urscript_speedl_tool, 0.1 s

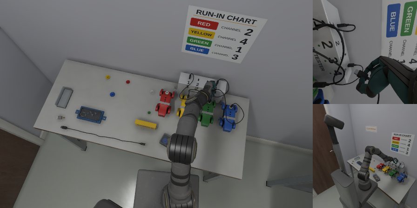R 295 1025 504, 67 73 14, 16 -32 93, 5, tips 16 26 90, 16 48 90, 6 38 52. Base. Camera 1245, 0 92 38, 100 0 0

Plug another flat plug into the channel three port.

speedl(in_tool([0.085, 0.121, 0.019, 0.39, -0.30, -0.09]), a=5)
rq_move(255)
set_thumb([0.000, 0.000, 0.000])
set_index([0.000, 0.000, 0.000])
set_middle([0.000, 0.000, 0.000])
set_base([0.000, 0.000, 0.00])
